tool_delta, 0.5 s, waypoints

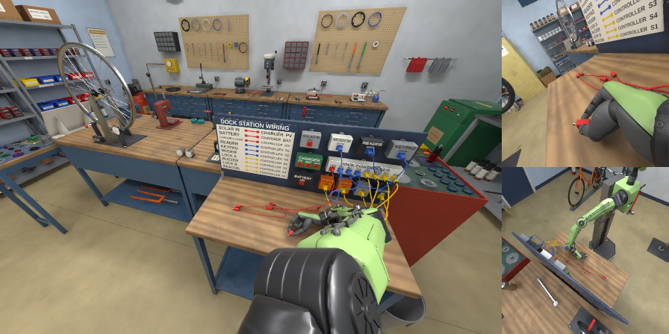R 185 673 441, -69 52 -49, -56 4 83, 0, tips 13 36 123, 16 59 125, 7 45 63, -10 43 56. Base. Head -60 36. Camera 702, 0 58 81, 100 0 0

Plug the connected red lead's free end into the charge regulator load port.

R568566529496535494499t505526489i505473488m500500500r500500500 B500500500
